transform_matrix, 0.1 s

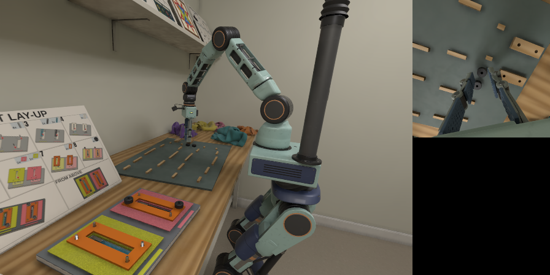R 492 -232 60, 0 0 -100, 63 -78 0, 33. Base. Camera 47 845 359, 29 -93 -24, -95 -31 6
matrix: 0.776 0.631 -0.002 0.492 0.631 -0.776 -0.002 -0.232 -0.003 0.000 -1.000 0.060; gripper: 0.033
base: 0.000 0.000 0.000

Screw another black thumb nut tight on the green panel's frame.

matrix: 0.777 0.629 -0.001 0.492 0.629 -0.777 -0.002 -0.232 -0.002 0.001 -1.000 0.057; gripper: 0.034
